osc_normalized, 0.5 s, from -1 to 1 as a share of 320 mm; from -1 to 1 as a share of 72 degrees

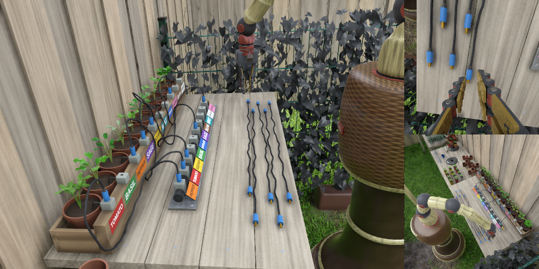R 512 -417 76, 0 -3 -100, 98 20 0, 22. Base. Camera 524 1026 579, 13 -88 -45, -99 -11 -7

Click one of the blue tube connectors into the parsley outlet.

[-0.008, -0.017, -0.028, -0.014, -0.003, 0.022, 0.67, 0.000, 0.000, 0.000]
